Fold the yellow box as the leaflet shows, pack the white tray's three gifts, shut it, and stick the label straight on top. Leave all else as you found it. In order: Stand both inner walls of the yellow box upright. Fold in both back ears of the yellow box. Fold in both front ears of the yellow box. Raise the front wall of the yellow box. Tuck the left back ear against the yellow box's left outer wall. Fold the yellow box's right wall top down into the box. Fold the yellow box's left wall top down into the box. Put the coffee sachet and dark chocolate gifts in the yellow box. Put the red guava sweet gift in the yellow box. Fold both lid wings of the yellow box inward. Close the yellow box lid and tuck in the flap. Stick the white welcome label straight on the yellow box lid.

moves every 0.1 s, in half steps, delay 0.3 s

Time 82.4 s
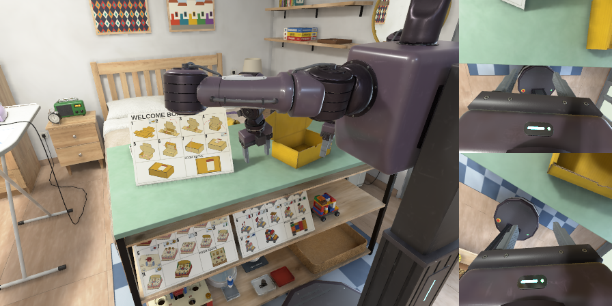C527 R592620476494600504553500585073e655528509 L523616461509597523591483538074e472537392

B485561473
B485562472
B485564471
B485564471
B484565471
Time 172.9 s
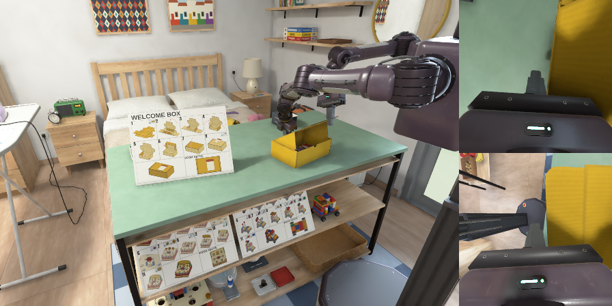C527 R607603507493587451446538575000e682532549 L573641561517592535557520420000e563550471

R493510510
R491516516
R489518514
R490520510
R490530507506500505500
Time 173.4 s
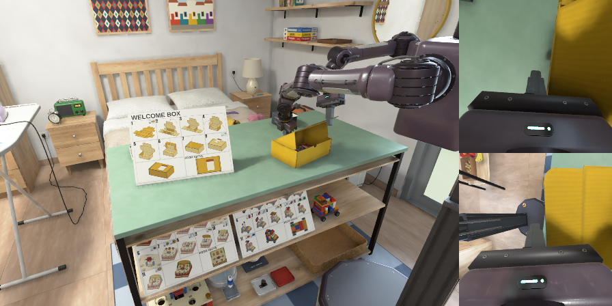C527 R606604508493587451446538575000e681532549 L573641561517592535557520420000e563550471

R492542506513500509500
R493550507517500514500
R493552507520500516500
R491552513525502518500
R485552519526502519500
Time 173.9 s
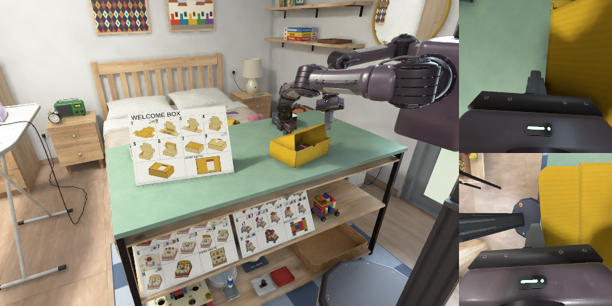C527 R606610509490589455445533577000e682535549 L573641561517592535556520420000e563551471

R480546525525502518500
R478540529520502516500
R481538523516500512500e513498504
R484536520513500509500e510500501
R482526525512502508500
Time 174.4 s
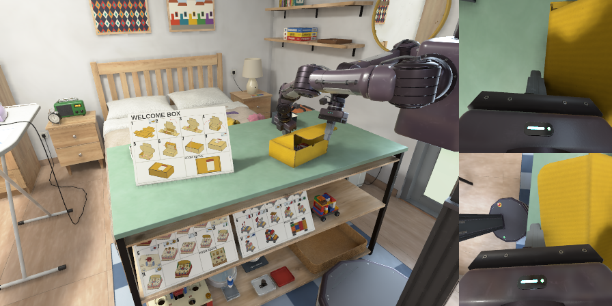C527 R605622510476594475442507581000e687540550 L573641561516592536557521421000e563551471

R484512520509502505500
R503484494511502500500
R523460467511502494500
R526452461505502489500 L497518503
R519456474499502483500
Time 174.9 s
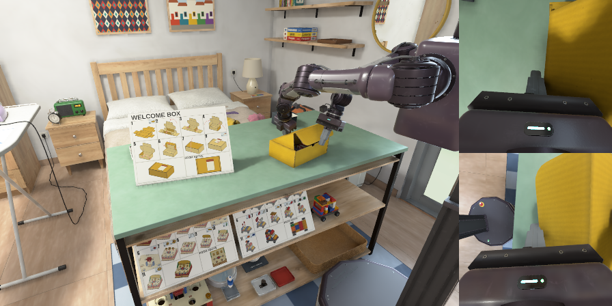C527 R602629513469594485442493581000e687542550 L573641561517592535557520420000e563550471

R504454493498500482500
R490452510495500485500e483454492
R473468535495500490500e484462491
R459492552
R466518542506500503500
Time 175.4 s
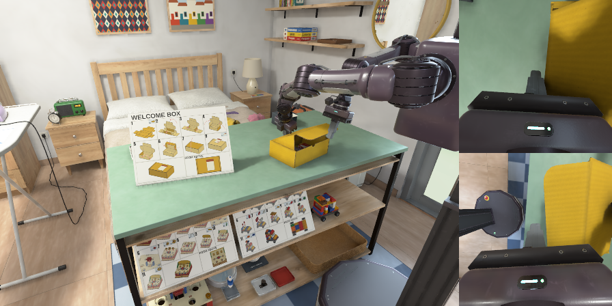C527 R607617506479597490442496581000e683534550 L573641561517592535557520420000e563551471

R478532526512500508500
R484538520514500511500
R482534522514500511500
R478528526514500511500
R477524530514500511500
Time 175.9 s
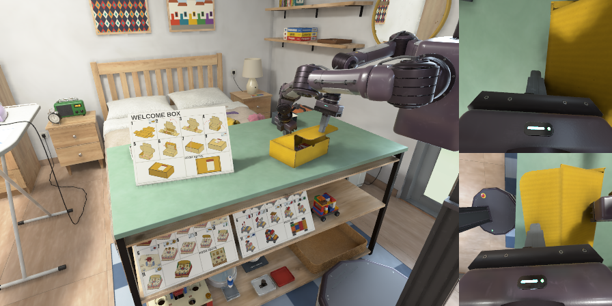C527 R601615516480598492442495581000e679532548 L573641561517592535557520420000e563550471

R476518532513502509500
R477514530512502508500
R484514520 L499520504
R490516510 L499526504
R495522506 L499532504
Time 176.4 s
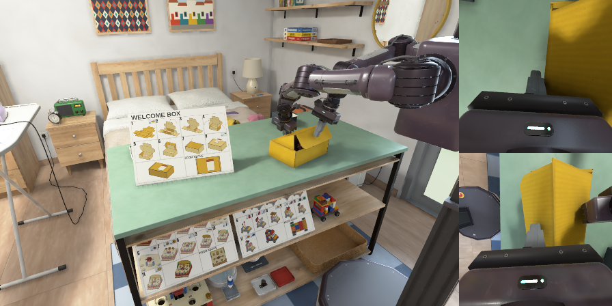C527 R597622521472596504443480580000e678535548 L573641561516592536557521421000e563551471

R496528504 L497538506
R497534503 L496542507
R496534504 L495548509
R496532504e501500501 L490552510
R500532503e504498501 L488554510
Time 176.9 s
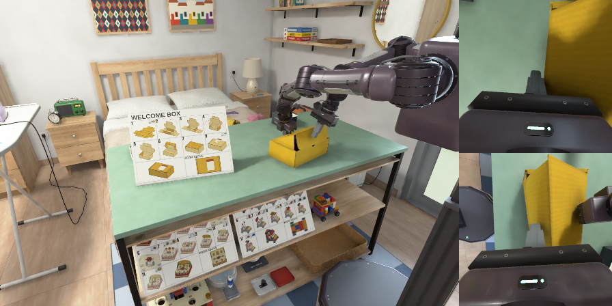C527 R596624522469595507444476579000e678536548 L573641561517592536557520420000e564551472

R503528500e506500503 L486556512
R506524497e510496501 L483558512
R506516497e509496503
R506514500e509496503 L469554512
L460550517
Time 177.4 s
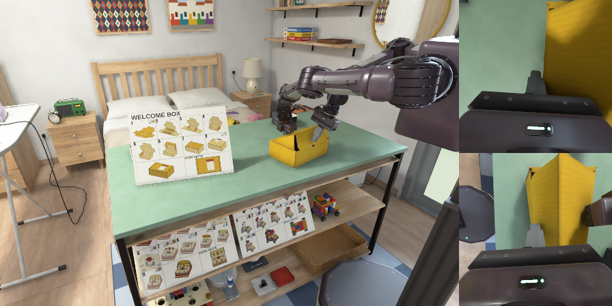C527 R597628520470595507443476579000e677538548 L575642561520592533555518418000e567552474

R495504509 L486512515501498499510
R493504510500500500500 L485510516501496499505
hold
L436514525
R494502500
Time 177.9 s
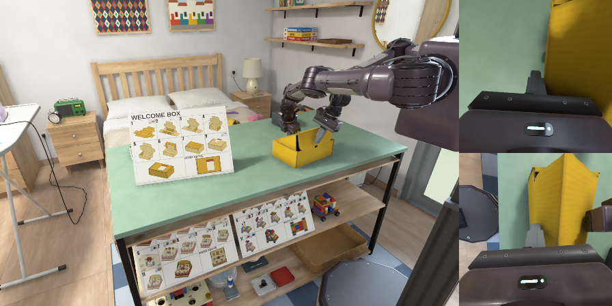C527 R599628518470595507443477579000e678538548 L582644559523594525549511413000e571552476

hold
hold
hold
hold
R496506502500504500500 L486512509503498503500
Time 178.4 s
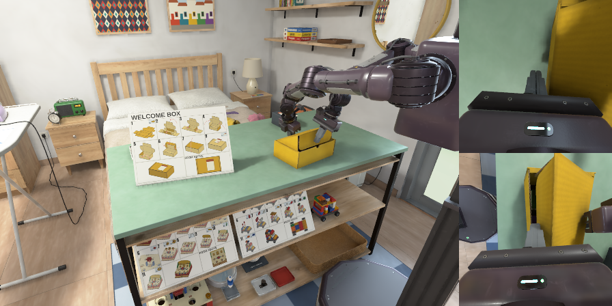C527 R598628519469595507444476579000e678538548 L579643561521593529553514416000e570552475

R497506500500510500500 L489512509507498504500
R499508499500510500500 L490512510510498504500
R500508497500506500500 L492514509511498505500
R500506497 L492518509510498504500
R499504499 L493524507
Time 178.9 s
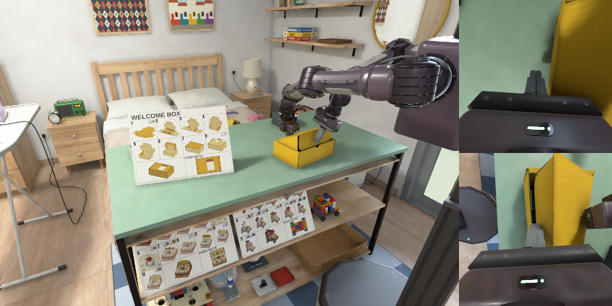C527 R598628519469595508446476581000e678538548 L577643561518593532554518418000e567552474

R499504499 L495528509
R500504497 L495530509
R500506497 L493530510
R500506497 L492526512
R501504496 L492524512
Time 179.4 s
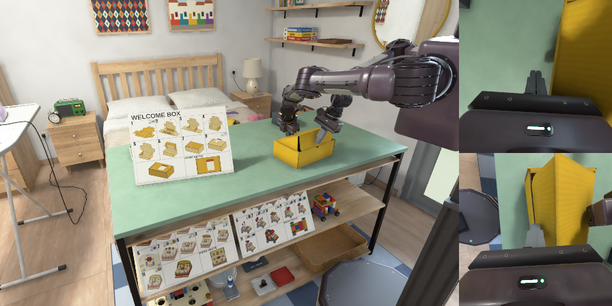C527 R599629517469595509449475582000e678539548 L577643562516592537555523419000e565552472

R500504494 L492526512
R498504496 L492524512
R499504499 L492524512
L492522512
hold
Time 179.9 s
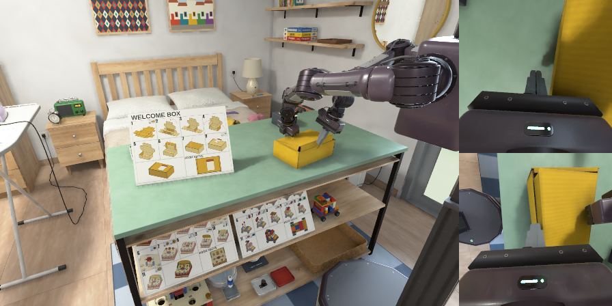C527 R600629516469595509449475582000e678539548 L577646562516592537555523420000e566554472

hold
R497504500
hold
hold
R489506517494500486500
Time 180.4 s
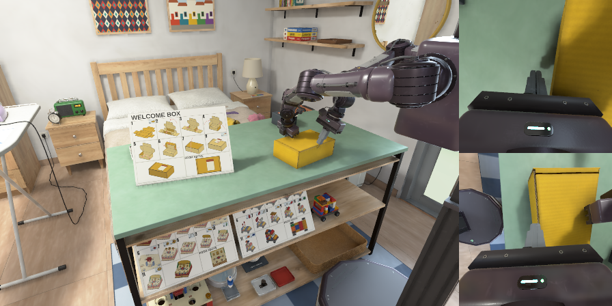C527 R601628515469595509449475582000e678539548 L576647562516592537555523420000e566555472

R481506532489502473500
R474508536488504469500
R476512532488502469500
R482518522492502473500
R488522513498502479500e460482479
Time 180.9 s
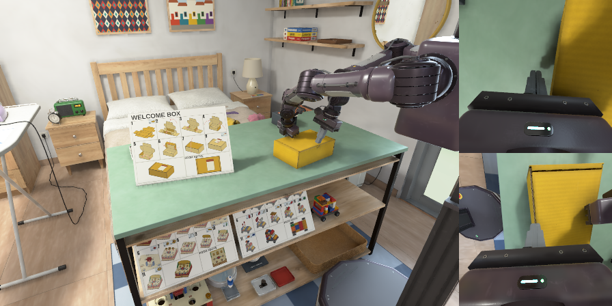C527 R599628518479598506447484583000e674538547 L576647562515592537555523420000e566555472

R493522507501500487500e477476487
R495520506e499476499
R497518506
R497514503
hold
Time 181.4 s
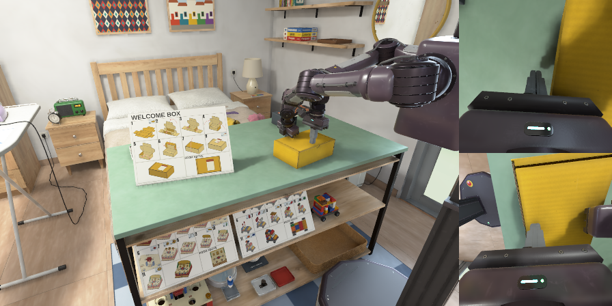C527 R596632523500600500447500585000e659537540 L576647562516591537555523420000e566554472

hold
R507474507 L494480503
R516444521500500500526 L494444495
R516442553509502505500 L483414486e425418446
R511460585519502509500 L472406477500500500534e429416441
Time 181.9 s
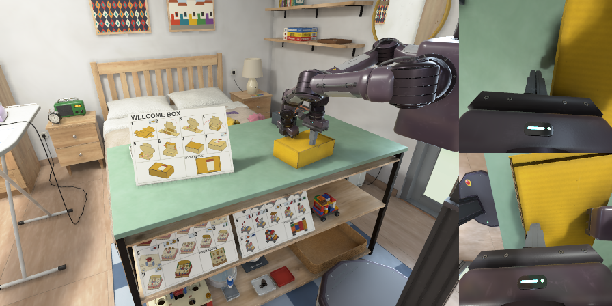C527 R596634523500600501447499585000e659536539 L576647562515591537555524420000e566555472

R503480607525504515500 L469414468497490497500
R497496618527504515500 L472430460494478495500
R495500622527504515500 L477454448490458493500
R495500622529504516500e551480515 L487474435486438492500
R497500620530504517500e550482514 L492484430484430491500
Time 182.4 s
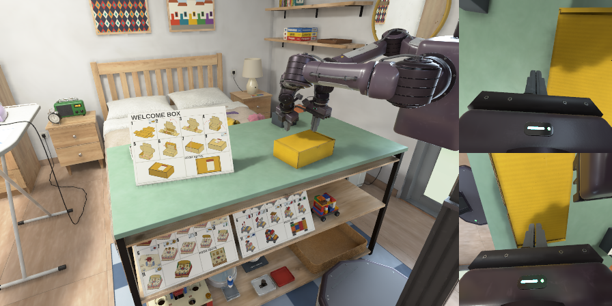C527 R600621540493599513449485585010e669528544 L572625556514591538557524422000e553540463

R497500620529504516500e549488513 L493486428486430489500
R498500622529504516500e546494513 L495488427484430488500
R495500622529504516500e544496511 L495488427483428489500
R495500622529504516500e540496510 L495486427483428489500e482476458
R497500620529504516500 L496488425483430489500e486458462
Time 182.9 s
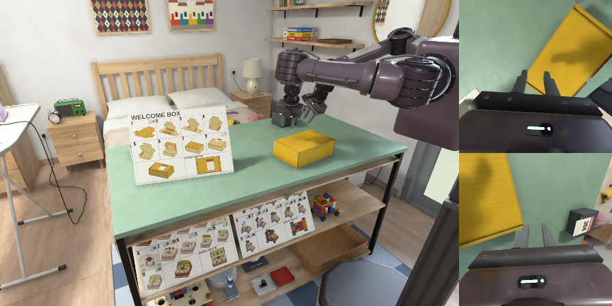C527 R600620573480590539456456578026e677528547 L568616537502594533591512461034e543536450

R497498615529504516500e546514513 L498488429484432491500e490440461
R498500608526502516500 L499488434486436492500e495438465
R499500589522502512500 L498492446487448491500e496450466
R496502565516502509500e531504507 L497496462490464493500e496460469
R493504537e534498507 L497500480493480496500e496474475
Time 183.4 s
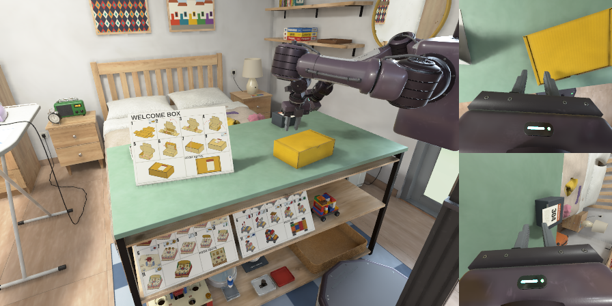C527 R600618605469572562467430564026e682534549 L568611516494598518597501526034e540529443

hold
R496504507
L499504504500500500500
hold
hold
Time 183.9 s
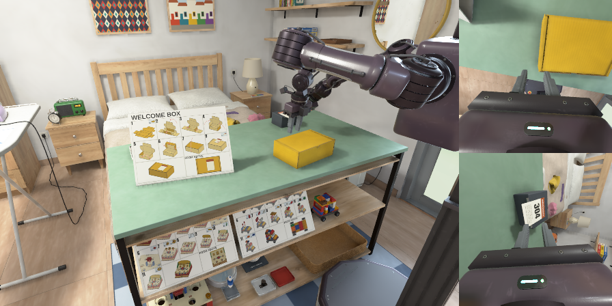C527 R600617619465562571473421556026e683539550 L567609506494599510585500553034e540522440

hold
hold
hold
R497508506
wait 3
R493526510516500507500e538510509
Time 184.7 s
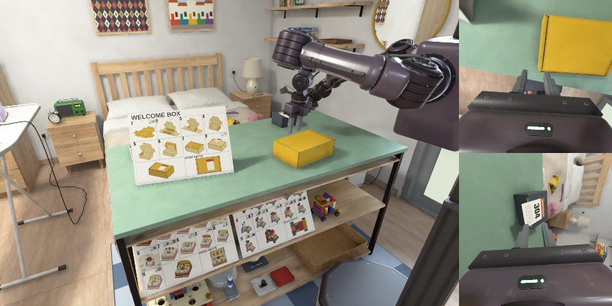C527 R600617619465562571473421556026e683539550 L568609506494599510585500553034e540522440

R492548514533500515500e537532507
R495566514545500523500e520554499
R492568520550500525500e498570487
R485564530542500520500e478584477
R475550545530498515500e472582466
R470534546e481558471
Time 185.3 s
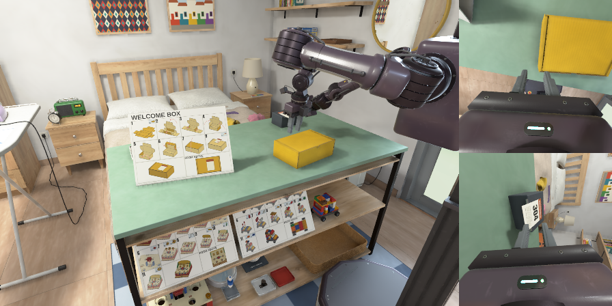C527 R600625620460542582482409537026e683550549 L568609506494599510585500553034e540522440

R475518548507500501474e490528482
R483506539e501500501
hold
R494508519 L499502504
hold
